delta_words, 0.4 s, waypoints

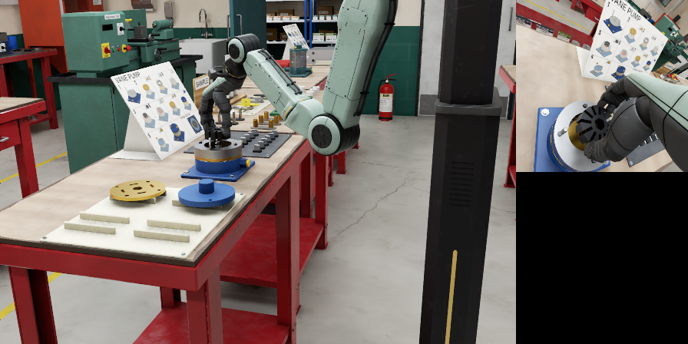R -127 363 1585, 0 100 0, -59 0 81, 68, tips 20 12 149, 31 99 150, 8 99 150, -14 51 68. Base. Camera 490, -1 30 95, 100 2 0

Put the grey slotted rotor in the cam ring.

R left 1 down 4 near 1 tipaway 0 close 15t502530496i499485498m499485497r500500500 B500500500
